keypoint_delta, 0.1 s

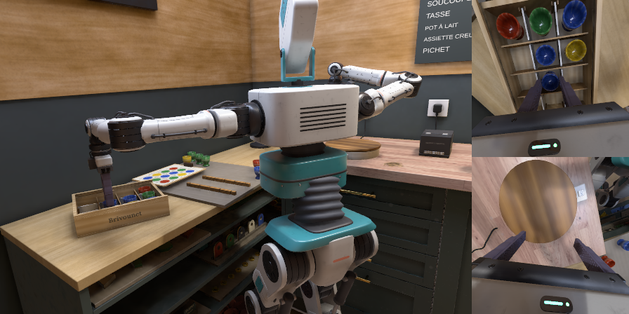R 449 244 1442, 0 100 0, -92 0 -39, 128. L -465 394 1016, 0 100 0, 48 0 -88, 46. Base. Camera 457, -1 25 97, 100 5 0

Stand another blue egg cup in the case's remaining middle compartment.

R500500500 L500500500507501487492501513 B500500500
